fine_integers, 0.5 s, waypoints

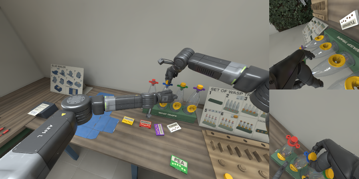R 636 -231 307, 0 0 -100, 99 -11 0, 23, tips 15 28 124, 24 67 125, 6 66 125, -10 41 58, -21 40 52. L 579 -209 235, 90 -24 -37, 26 97 0, 86, tips 15 4 125, 23 -97 126, 6 -97 125, -10 -40 66, -22 -39 60. Base. Head 0 36. Camera 84 -2 648, 81 0 -59, 0 -100 0
63575,-23074,30742,23424,20913,-31,2339,1527,2814,12377,2421,6667,12513,592,6639,12487,-954,4059,5800,-2134,4017,5250,57854,-20905,23527,2527,19366,-1698,8558,1475,371,12459,2341,-9689,12575,618,-9685,12515,-992,-4025,6607,-2164,-3874,5957,0,0,0,16,6271

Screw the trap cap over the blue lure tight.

63634,-22368,30651,23942,20165,-378,872,1629,4323,11970,2292,5934,12321,589,5953,12264,-1053,4180,5679,-2128,4102,5159,57872,-20913,23513,2526,19367,-1699,8552,1485,303,12465,2337,-9768,12573,617,-9691,12510,-995,-4032,6613,-2140,-3866,5956,3,9,1,39,6286
